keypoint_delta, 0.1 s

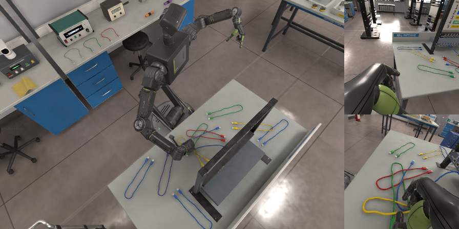R 20 1256 477, -17 94 30, 87 0 50, 14, tips 17 26 106, 17 67 107, 6 43 75, -10 40 66, -21 39 60. L 414 1034 1200, -43 77 -48, -75 -1 66, 72, tips 15 12 123, 16 -105 124, 6 -44 75, -10 -40 67, -21 -39 60. Base. Camera 1322, -5 87 49, 100 6 0

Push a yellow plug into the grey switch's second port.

R491510502489499485490499500t500500500i500500500m500500500r500500500l500500500 L500500500497500504503500498t500500500i500500500m500500500r500500500l501501501 B500500500
